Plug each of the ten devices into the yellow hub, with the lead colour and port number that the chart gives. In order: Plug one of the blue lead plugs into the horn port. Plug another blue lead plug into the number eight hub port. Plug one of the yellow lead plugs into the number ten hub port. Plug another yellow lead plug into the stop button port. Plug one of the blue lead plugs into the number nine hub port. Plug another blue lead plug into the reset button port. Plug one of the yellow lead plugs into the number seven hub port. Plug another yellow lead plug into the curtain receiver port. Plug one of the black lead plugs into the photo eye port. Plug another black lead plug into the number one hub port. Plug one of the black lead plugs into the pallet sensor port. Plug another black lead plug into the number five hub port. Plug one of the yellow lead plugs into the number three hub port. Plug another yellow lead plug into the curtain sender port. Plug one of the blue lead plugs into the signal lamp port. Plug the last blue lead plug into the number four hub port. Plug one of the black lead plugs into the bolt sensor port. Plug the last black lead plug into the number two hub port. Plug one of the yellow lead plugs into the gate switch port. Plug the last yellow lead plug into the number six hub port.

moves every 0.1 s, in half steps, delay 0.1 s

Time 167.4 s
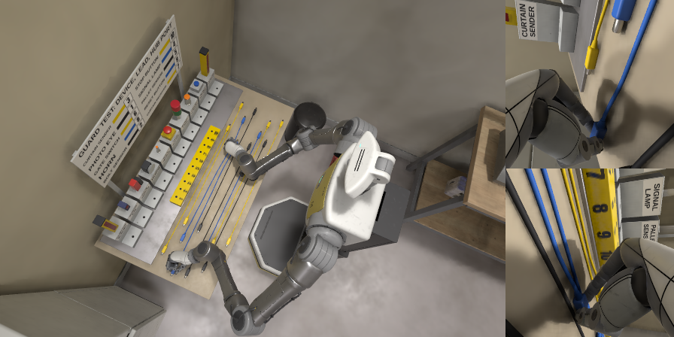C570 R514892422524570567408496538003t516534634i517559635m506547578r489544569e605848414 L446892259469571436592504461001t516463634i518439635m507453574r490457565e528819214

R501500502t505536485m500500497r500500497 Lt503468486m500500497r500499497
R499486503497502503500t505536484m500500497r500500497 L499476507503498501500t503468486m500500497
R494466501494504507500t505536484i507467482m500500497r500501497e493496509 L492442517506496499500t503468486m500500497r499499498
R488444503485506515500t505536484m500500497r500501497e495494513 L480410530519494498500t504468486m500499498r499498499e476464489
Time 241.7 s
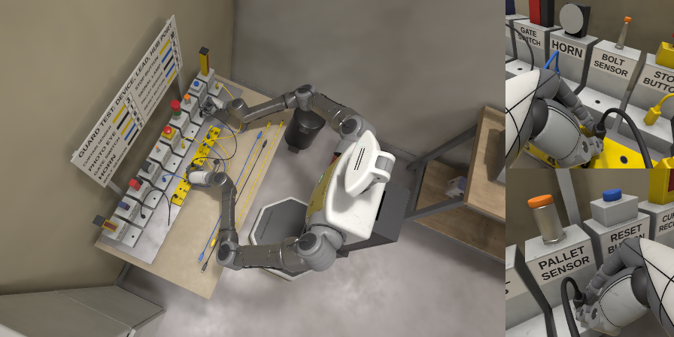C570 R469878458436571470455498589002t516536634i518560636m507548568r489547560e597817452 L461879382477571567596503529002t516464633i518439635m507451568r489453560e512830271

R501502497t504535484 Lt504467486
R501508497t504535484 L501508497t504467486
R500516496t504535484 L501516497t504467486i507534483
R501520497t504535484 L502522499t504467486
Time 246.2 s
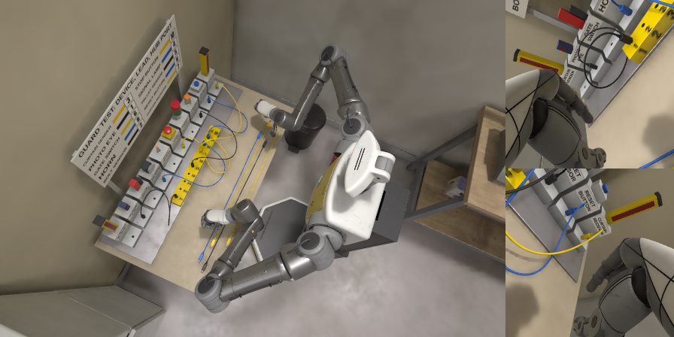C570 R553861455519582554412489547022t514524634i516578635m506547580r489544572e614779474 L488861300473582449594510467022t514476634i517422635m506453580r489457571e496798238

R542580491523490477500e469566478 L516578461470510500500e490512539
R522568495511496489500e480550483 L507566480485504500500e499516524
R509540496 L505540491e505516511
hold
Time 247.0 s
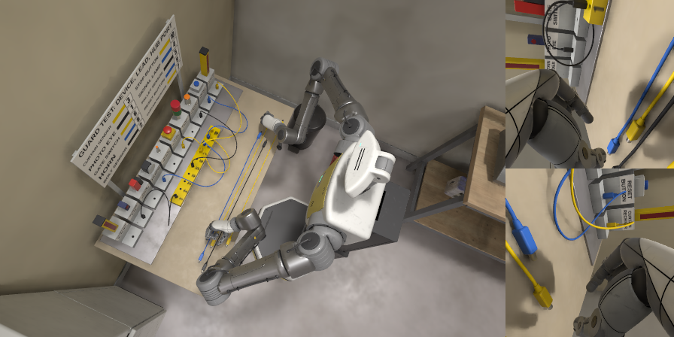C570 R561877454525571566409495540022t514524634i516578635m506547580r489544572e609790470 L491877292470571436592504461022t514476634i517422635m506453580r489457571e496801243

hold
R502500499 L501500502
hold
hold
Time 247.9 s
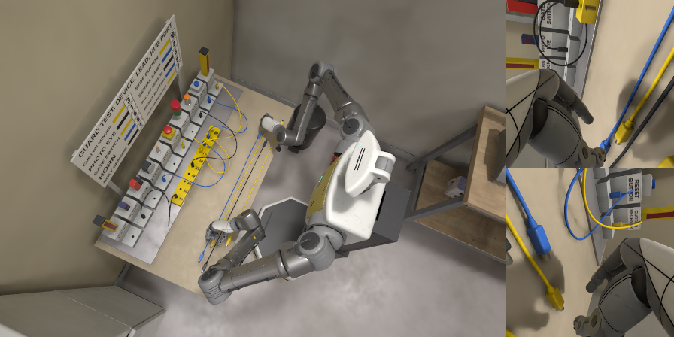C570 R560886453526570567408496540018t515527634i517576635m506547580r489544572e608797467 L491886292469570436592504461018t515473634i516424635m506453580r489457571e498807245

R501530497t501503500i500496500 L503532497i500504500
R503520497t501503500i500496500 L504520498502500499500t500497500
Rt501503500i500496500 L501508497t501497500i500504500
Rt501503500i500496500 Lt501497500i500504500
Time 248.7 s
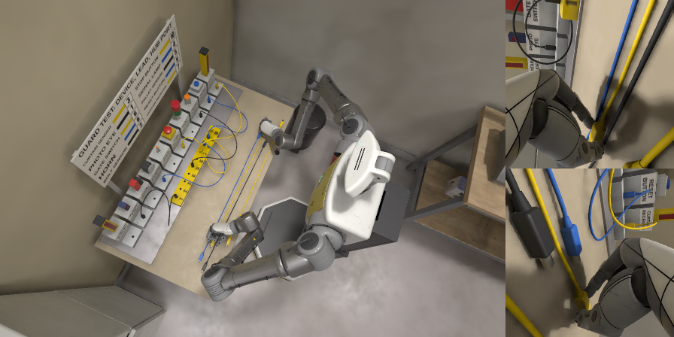C570 R560892453525570566408496540007t516534634i517567636m506547580r489544572e607800466 L491892291469571436592505461008t516467634i517432635m506453580r489457571e499809246

Rt500503500i500495500 Lt500497500i500505500
Rt500499500i500499500 Lt500497500i500505500
Rt501512496i502487495m500500498r500500498 Lt500496499i501506498
Rt502524491i504476489m500500496r500500497 Lt502482494i504519493m500500497r500500498
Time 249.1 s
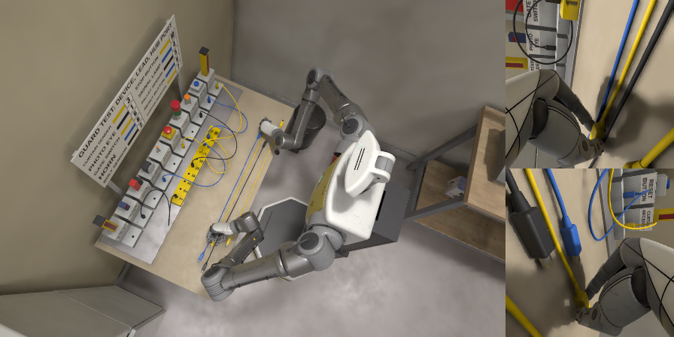C570 R560892453525570566408496540004t516535634i517564636m506547580r489544572e607800466 L491892291469571436592505461004t516465634i517436636m506453580r489457571e499809246

Rt504533485i506469484r500500497 Lt504470488i506530486r500500497
Rt504532486m500500497r500500497 Lt504466485i506533483m500500496r500500497
Rt504531486m501500497r500500497 Lt504467485m500500497r500500497
R498490496498500501500t504531486m501500497r500500497 L501490502t504467485m500500497r500500497
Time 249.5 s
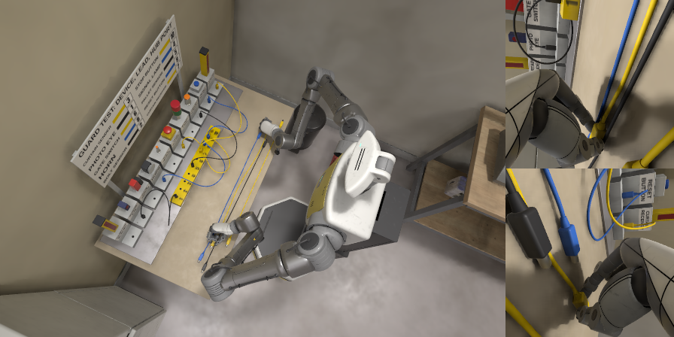C570 R560892453525570567408495540001t516537633i520561635m506547576r489544568e607800466 L491892291469571436592505461001t516463634i518439635m507453577r489457569e499809246

R492454491496500502500t505532486i505471485m500500497r500500497e495470513 L500464504504498500500t504467485m500500497r500500497
R482418484492502506500t504532486m500500497r500501497e498450520 L493436505511496500500t504467485m500500497r500500497
R473394477483508516500t504532486m500500497r500501497e508438525 L488416503523494499500t504467485m500500497r500499497
R462386466475512524500t505532486m500500497r500501497e512440523 L483404501534490498500t504467485m500500497r500499497
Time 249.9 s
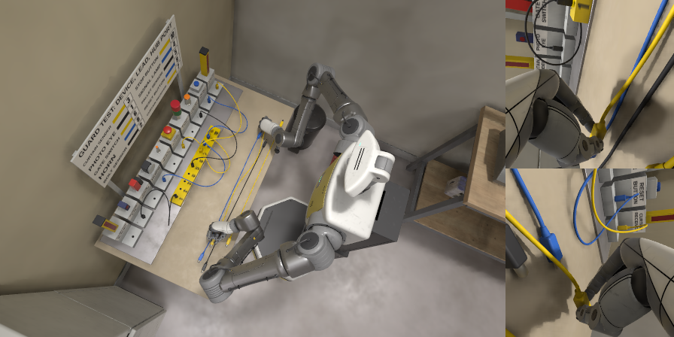C570 R558883452524573564409495540001t516537634i517561635m507547573r489544564e607794468 L490885293470573439592506462001t516463634i517439635m507453574r489457565e498805244

R450392454472512525500t505532486m500500497r500501497e503450516 L475400498539488499500t504467485m500500497r500499497
R439406443470512526500t505532486m500501497e485466506 L465406493538488497500t504467485m500500497r500499498
R426428434471514528500t505532486r500501499e465492495 L446416490540488496500t504467485m500499497
R420448423472514527500t505532486e448514485 L430432489540486498500t504467485r500498499
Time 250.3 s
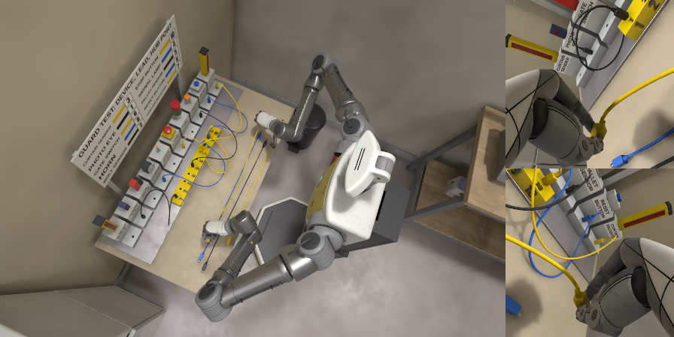C570 R545860440512590543415487551001t516537634i517561635m507548569r489546561e606784472 L484863293477589461596513474001t516463634i517439635m507452570r489455561e497785225

R415464419472512527500t505532486e440526478 L418448487540486498500t504467485
R414472415471510528500t505532486e437532470 L409458486540488498500t504467485
R416478414471512528500t505532486e438538466 L408468487540488498500t504467485
R416482414471512528500t505532486e440542461 L405478486539488501500t504467485
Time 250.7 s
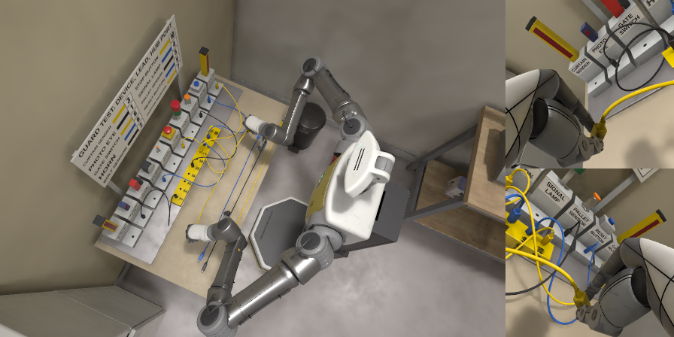C570 R528853424498597525422483561002t516537634i517561635m507548568r489546561e596788468 L468854292481597484598516486002t516463634i517439635m507451568r489453560e501773215

R416486414471512528500t505532486e442546455 L403484487541488500500t504467485
R416490416471512528500t505532486e445548452 L403488487540488498500t504467485
R416494416471510528500t505532486e447548447 L403490487540488498500t504467485
R416496416471510528500t505532486e452548442 L403494487541488500500t504467485
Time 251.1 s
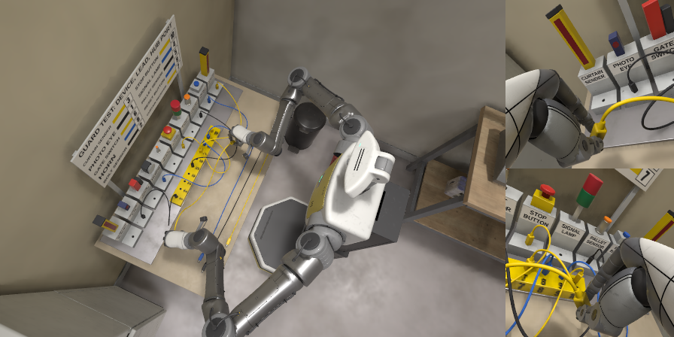C570 R505850402478598502433484573002t516537634i517561635m507548568r489546561e580800455 L444850291484598514599516502002t516463634i517439635m507451568r489453560e506767208

R416498414471512530500t505532486e453550435 L404498489541486500500t504467485
R415498417471512530500t505532486e456548432 L405502491541486500500t504467485
R413502418469512529500t505532486e459548428 L405508491539488501500t504467485
R411506418469512529500t505532486e461546423 L405514492539488501500t504467485
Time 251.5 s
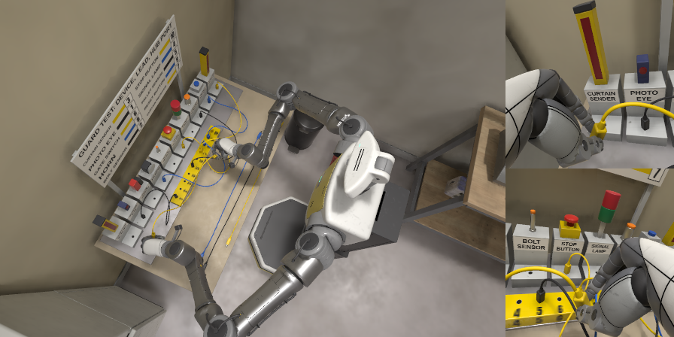C570 R485850383459590484443488581002t516537634i517561635m507548568r489546561e570810440 L423849290483590541598512515002t516463634i517439635m507451568r489453560e506773209

R412514422471512530500t505532486e464544420 L407526496540486498500t504467485
R414526430473510529500t505532486e470540419 L418542500539486499500t504467485
R419554452477508523500t505532486e481538425 L438564507530488500500t504467485
R432574479484506518500t505532486e490534437 L461580510520492500500t504467485
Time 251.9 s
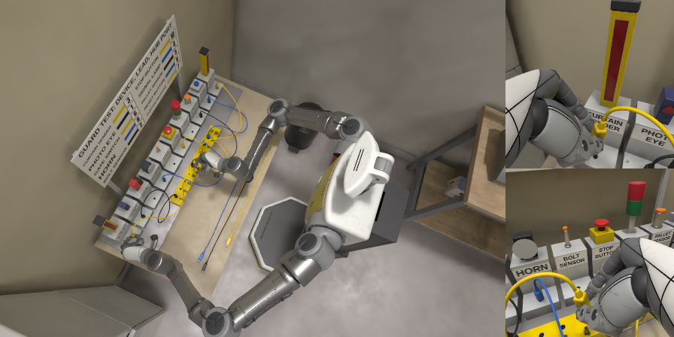C570 R467852368443577473451495587002t516537634i517561635m507548568r489546561e564817427 L405854291481577561597504525002t516463634i517439635m507451568r489453560e504785215

R456584499t505532486e510546446 L478582509510494502500t504467485
R478582509t505532486e520546455 L490572507t504467485
R495566509499500503500t505532486e515532468 L500556504t504467485
R502544506t505532486e507516480 L503538503500498500500t504467485
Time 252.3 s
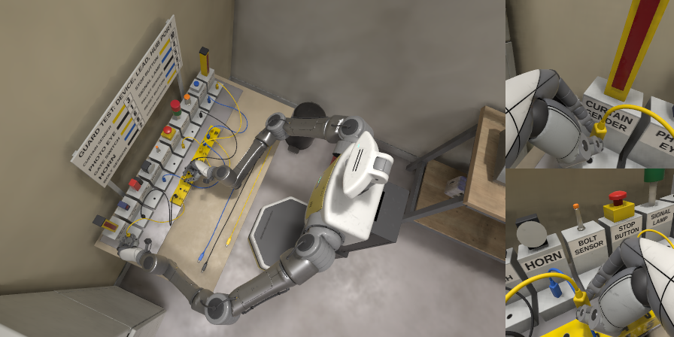C570 R455869365437571469454498589002t516537634i517561635m507548568r489546561e564826415 L398869293479571567596502528002t516463634i517439635m507451568r489453560e506804226

R503524503t505532486 L504520500t504467485
Rt505532486 Lt504467485
R503500503t505532486i506471486 Lt504467485
Rt505532486 Lt504467485
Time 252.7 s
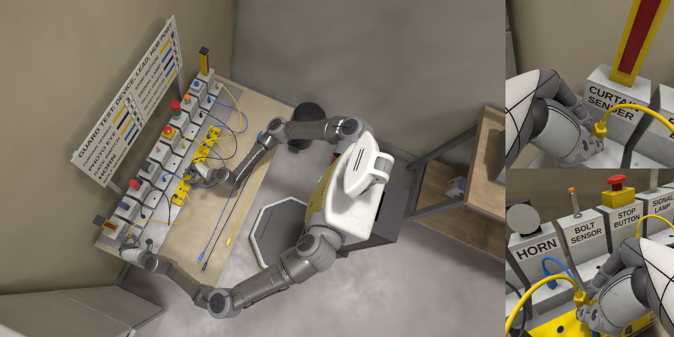C570 R454875365436570469454498589002t516537634i517561635m507548568r489546561e566828413 L398875293478571567596502529002t516463634i517439635m507451568r489453560e507809229

Rt504532486 Lt504467485
Rt504532486i506471485 Lt504467485
R503496503t504531486 L506496504t504467485
Rt504531486 Lt504467485
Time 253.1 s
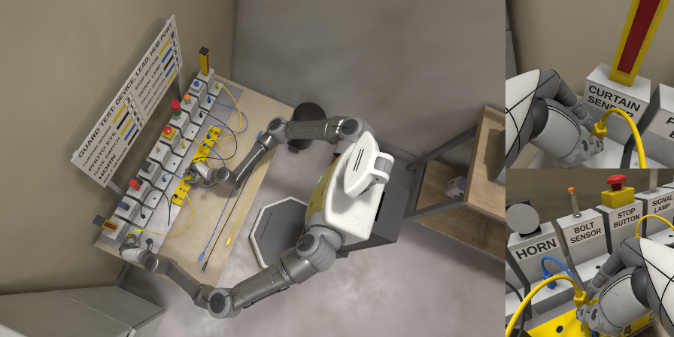C570 R455875365436570469454498589001t516537634i517562635m507548568r489546561e566828413 L398875293478571567596502529002t516463634i517439635m507451568r489453560e507809229

R503498503t504532486 Lt504467485
Rt504532486 Lt504467485
Rt504532486 Lt504467485
Rt504532486 Lt504467485
R503496501502500504500t504532486 Lt504467485
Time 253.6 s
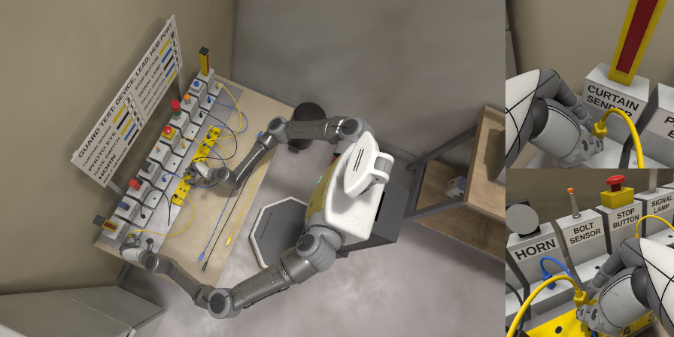C570 R455875366436570469454498589001t516537634i517562635m507548568r489546561e566828414 L398875293478571567596502529002t516463634i517439635m507451568r489453560e507809229

R502492499509502516500t504532486e513520479 Lt504467485
R502490499513502525500t504532486e518528471 Lt504467485
R504492498510502518500t504532486 Lt504467485
Rt504532486 Lt504467485
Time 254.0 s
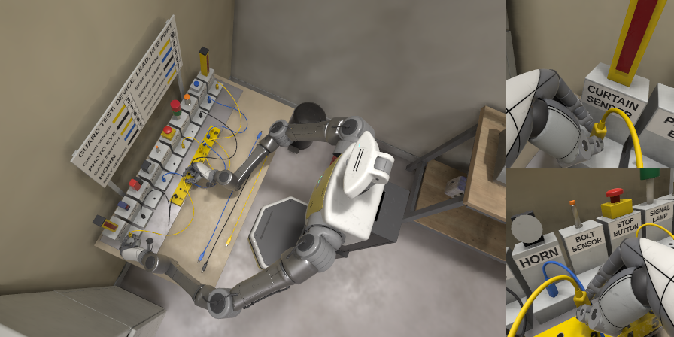C570 R454874366428564474456486589001t516537634i517562635m507548568r489546561e569832410 L398874293478571567596502529002t516463634i517439635m507451568r489453560e507809229

Rt504532486 Lt504467485
Rt504532486i507468484 Lt504467485
R503500501t504532486 Lt504467485
R503502501t504532486 L504500500t504467485
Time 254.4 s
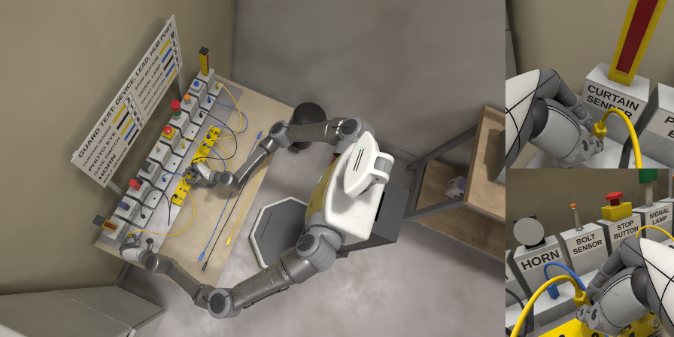C570 R454874366427564474456486589001t516537634i517561635m507548568r489546561e569832410 L398875293478571567596502529002t516463634i517439635m507451568r489453560e507809229

R503506501t504533486 L504504498t504467485
R503512501t504533486 L503510501t504467485
R503516501t504533485 L503512501t504467485
R503516503t504533485i507468483 L503512501t504467485
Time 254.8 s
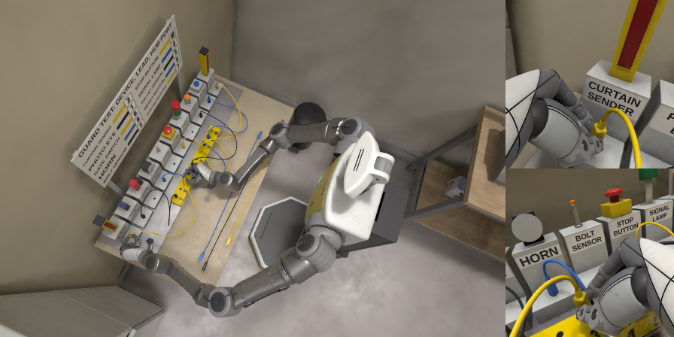C570 R454877366427564474456486589001t516537634i517561635m507548568r489546561e569833409 L398877293478571567596502529002t516463634i517439635m507451568r489453560e507811231

R504512500t504533485 L504512500t504467485
R504506500t504533485 Lt504467485
Rt504533485 Lt504467485
Rt504533485 L501502502t504467485
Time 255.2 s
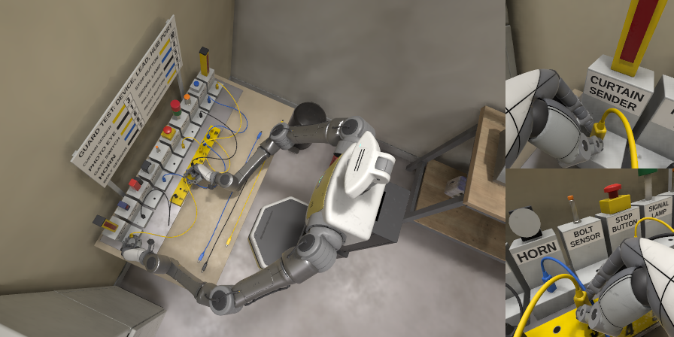C570 R455878366427564474456486589001t516537634i517561635m507548568r489546561e569833408 L398878293478571567596502529002t516463634i518439635m507451568r489453560e508813232

Rt504533485 Lt504467485
R501502502t504533485 Lt504467485
R501508502t504533485 L503506501t504467485
R501514502t504533485 L503514501t504467485
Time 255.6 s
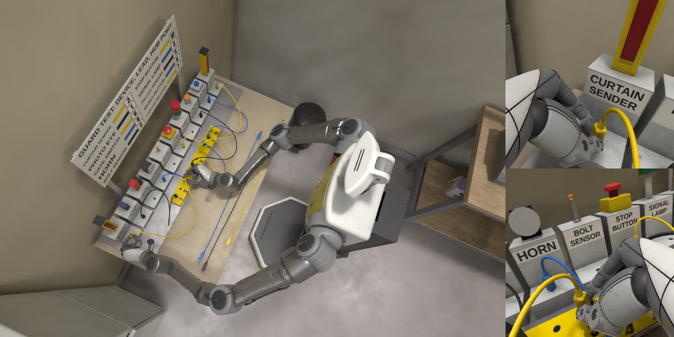C570 R454879366427564474456486589001t516537634i517561635m507548568r489546561e569833408 L398879293478571567596502529002t516463634i518439635m507451568r489453560e508813232

R501520502t504533485 L503520501t504467485
R502524504t504533485 L503522501t504467486
R500524504t504533485 L501522502t504467486
R499524503t504532486i507467483 Lt504468486
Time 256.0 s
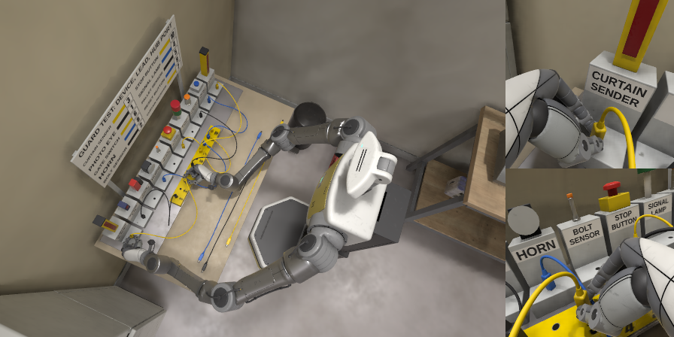C570 R455881366427563474456486589001t517538633i517562635m507548568r489546561e570834407 L398881293478570568596502529001t516463634i518439635m507451568r489453560e508815235

Rt504532486 Lt504468486
Rt504532486 Lt504468486
Rt504532486 Lt504468486
Rt504532486 Lt504468486
Rt504532486 Lt504468486
R498520501t504532486 Lt504468486
R498522501t504532486 Lt504468486
R500524500t504532486 Lt504468486
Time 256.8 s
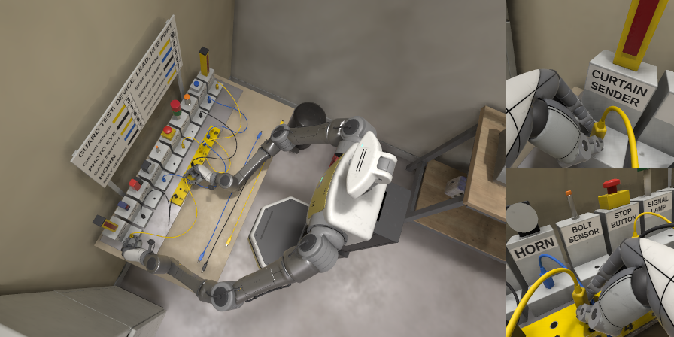C570 R455881366427563474456486589001t517538633i517562635m507548568r489546561e569834406 L398881293478570568596502529001t516463634i518438635m507451568r489453560e508815235

R500524500t504532486 Lt504468486
R498524501t504532486 Lt504468486
Rt504532486 Lt504468486
Rt504532486 Lt504468486
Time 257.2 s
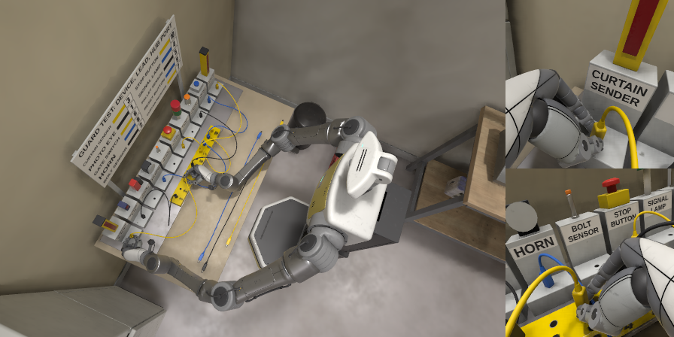C570 R455881366426563474456486589001t517538633i517562635m507548568r489546561e570834406 L398881293478570568596502529001t516463634i518438635m507451568r489453560e508815235

Rt504532486 Lt504468486
R498512501t504532486 L503506501t504468486
R500498500t504532486e494494507 L503494501t504468486
R500492500t504532486 L503490501t504468486
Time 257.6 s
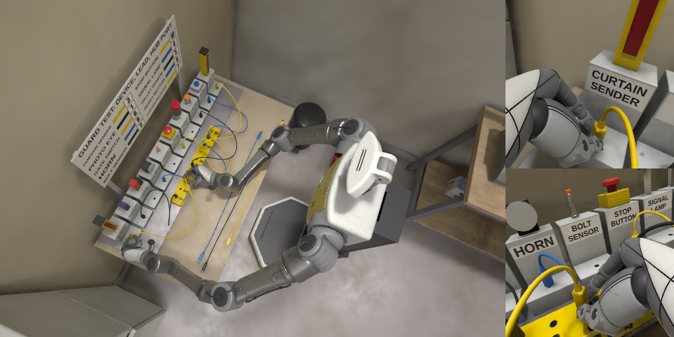C570 R455881366427563474456486589001t517538633i517562636m507548568r489546561e569834407 L398880293478571567596502529001t516463634i518438635m507451568r489453560e508814234

Rt504532486 L503490501t504467485
R503494501t504532486 Lt504467485
Rt504532486 Lt504467485
Rt504533486 Lt504467485
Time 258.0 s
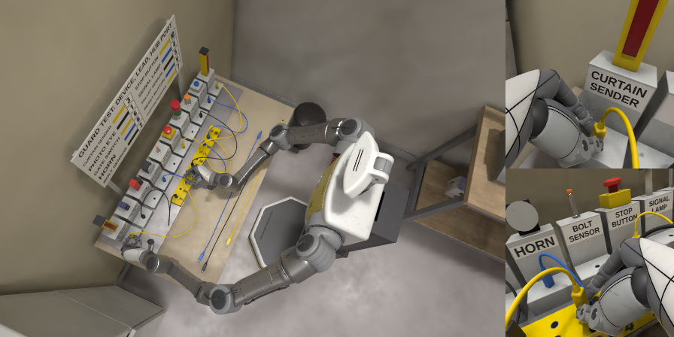C570 R454881366428564474456486589001t516538634i517562635m507548568r489546561e569833408 L398880293479571567596501529002t516463634i517439635m507451568r489453560e508814232

R503484501t504533486 Lt504467485
R503468501t504533485 L503494501t504467485
R503456501t504533485 Lt504467485
R503456501t504533485 L504496500t504467485
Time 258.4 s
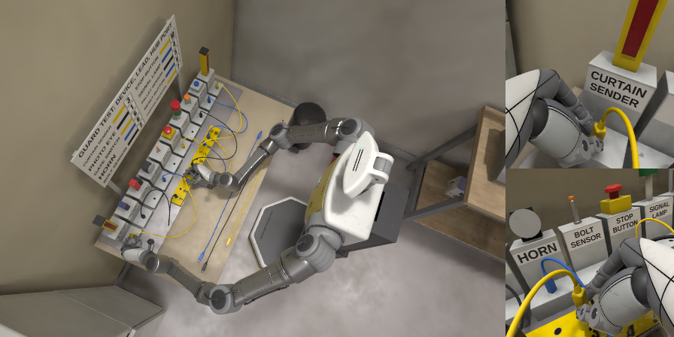C570 R454876366427564474456486589001t516537634i517562635m507548568r489546561e569833409 L398880293479571567596502529002t516463634i517439635m507451568r489453560e508814232

R503468503t504533485 Lt504467485
R503484501t504533485 Lt504467485
Rt504533485 Lt504467485
Rt504533485 Lt504467485
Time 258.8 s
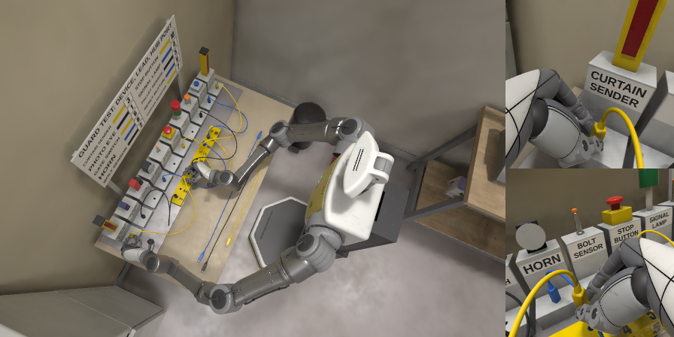C570 R454871366427564474456486589001t516537634i517562635m507548568r489546561e569832410 L398880293478571567596502529002t516463634i517439635m507451568r489453560e508814233

Rt504533485 Lt504467485
Rt504533485 Lt504467485
R506500504t504533485 Lt504467485
R511500515t504533485 Lt504467485
R515504524t504533485 Lt504467485
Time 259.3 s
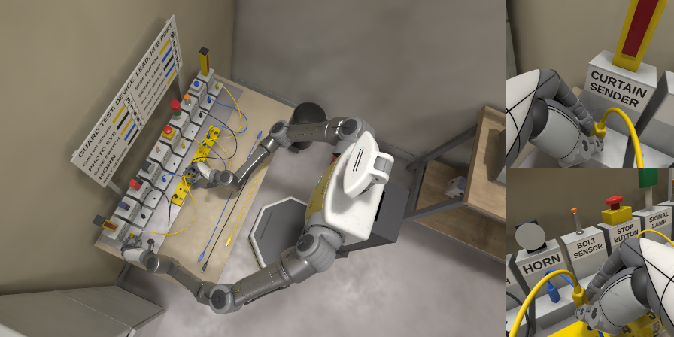C570 R455871367427564474456486589001t516537634i517562635m507548568r489546561e570832411 L398880293478571567596502529002t516463634i517439635m507451568r489453560e508814233

R512518517t504533485e519516494 Lt504467485
R507530506t504533485 Lt504467485
R504526500t504533485 Lt504467485
R503512497t504533485 Lt504467485
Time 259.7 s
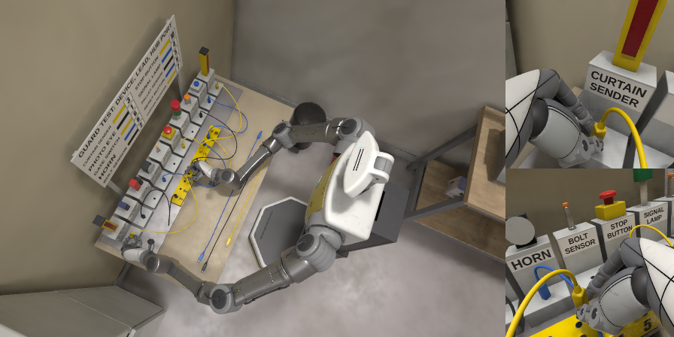C570 R456876369427564474456486589001t516537634i517562635m507548568r489546561e573835411 L398880293478571567596502529002t516463634i517439635m507451568r489453560e508814233

R499504487t504533485 Lt504467485
R492500477t504533485 Lt504467485
R490498472t504533485 Lt504467485
R493496473t504533485 Lt504467485
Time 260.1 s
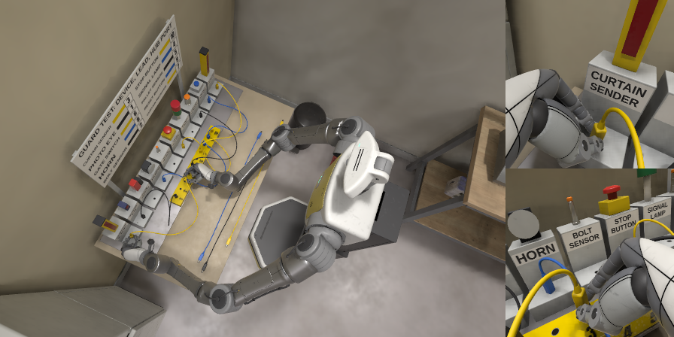C570 R454877364427564474456486589001t516537634i517562635m507548568r489546561e571835406 L398880293478571567596502529002t516463634i517439635m507451568r489453560e508814233

R496496486t504533485 Lt504467485
R503496501t504533485 Lt504467485
R509496516t504533485 Lt504467485
R512496523t504533485 Lt504467485
